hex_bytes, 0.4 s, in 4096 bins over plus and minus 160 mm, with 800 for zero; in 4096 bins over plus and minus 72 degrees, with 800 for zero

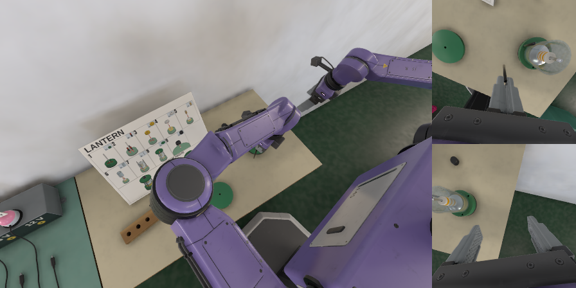R 332 600 507, -28 94 20, 59 0 81, 82. L 141 631 322, -8 100 6, 68 1 73, 4. Base. Camera 814, -3 88 47, 100 3 0

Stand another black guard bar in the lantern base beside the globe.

8008008008008008001FA7C0B7B8A07FE80480BFF2800800800
